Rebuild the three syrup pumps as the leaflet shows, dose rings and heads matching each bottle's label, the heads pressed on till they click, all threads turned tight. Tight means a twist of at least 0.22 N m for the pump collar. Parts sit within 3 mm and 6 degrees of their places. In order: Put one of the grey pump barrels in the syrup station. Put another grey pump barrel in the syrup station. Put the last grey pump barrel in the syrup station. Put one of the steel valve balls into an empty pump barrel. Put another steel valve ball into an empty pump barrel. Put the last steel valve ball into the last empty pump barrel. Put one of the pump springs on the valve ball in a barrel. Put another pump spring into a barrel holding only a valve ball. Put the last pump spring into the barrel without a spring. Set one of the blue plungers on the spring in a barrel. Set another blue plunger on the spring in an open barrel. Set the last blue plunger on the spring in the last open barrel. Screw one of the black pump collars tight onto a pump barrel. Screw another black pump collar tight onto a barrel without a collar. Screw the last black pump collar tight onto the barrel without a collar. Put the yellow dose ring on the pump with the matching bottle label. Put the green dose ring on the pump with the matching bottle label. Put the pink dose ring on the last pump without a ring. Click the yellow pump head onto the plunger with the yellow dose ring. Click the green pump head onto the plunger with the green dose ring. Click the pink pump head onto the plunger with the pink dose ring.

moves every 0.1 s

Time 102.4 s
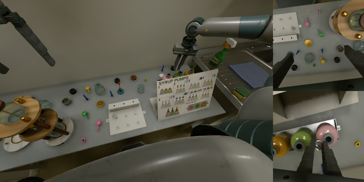C556 R575625382499600499401499515018e634538323 L412559311500600500403500475128e351508254 E485555

R550507533
R542512527
R528517518
R515520509
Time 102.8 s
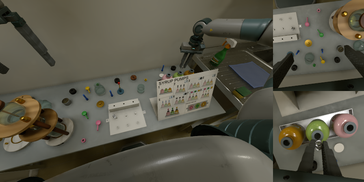C556 R589629390500600499401500515018e635542321 L412559311500600500403500475128e350508254 E485555

R505515503
hold
hold
hold
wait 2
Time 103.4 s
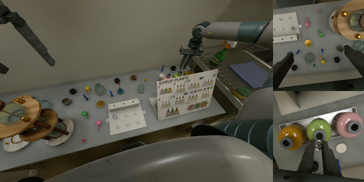C556 R590633391500600500401500515018e635543322 L412559311500600500403500475128e351508254 E485555

hold
R498498498
hold
hold
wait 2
